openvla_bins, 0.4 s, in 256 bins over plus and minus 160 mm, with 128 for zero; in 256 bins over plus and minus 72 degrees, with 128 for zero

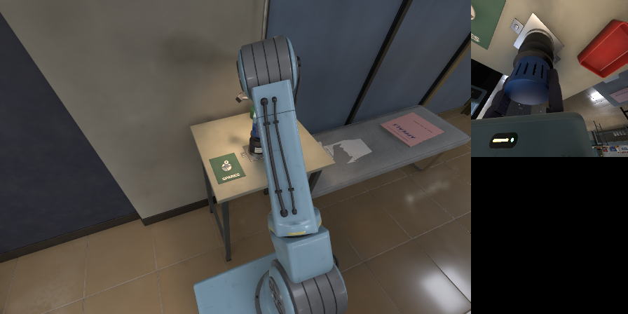R 98 -132 856, 0 67 75, 24 -72 65, 56. Base. Camera 681, 0 -67 -75

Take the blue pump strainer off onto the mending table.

110 131 125 128 71 64 163 128 128 128
